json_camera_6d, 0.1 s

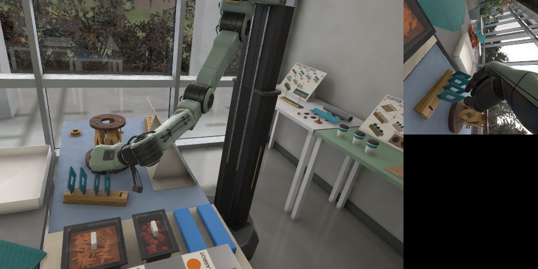R -316 119 913, -20 32 93, -98 -14 -16, 9, tips 20 42 148, 30 70 149, 8 71 150, -13 49 80. Base. Camera 1486, 11 -89 -44
{"arm": {"position": [-0.316, 0.119, 0.913], "rotation": [-0.075, 0.937, -0.341, -0.977, -0.138, -0.163], "gripper": 0.009, "thumb": [0.020, 0.042, 0.148], "index": [0.030, 0.070, 0.149], "middle": [0.008, 0.071, 0.150], "ring": [-0.013, 0.049, 0.080]}, "base": [0.000, 0.000, 0.000]}

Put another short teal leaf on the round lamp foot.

{"arm": {"position": [-0.314, 0.117, 0.913], "rotation": [-0.076, 0.936, -0.343, -0.976, -0.140, -0.165], "gripper": 0.009, "thumb": [0.020, 0.042, 0.148], "index": [0.030, 0.070, 0.149], "middle": [0.007, 0.071, 0.150], "ring": [-0.013, 0.049, 0.080]}, "base": [0.018, 0.000, 0.000]}
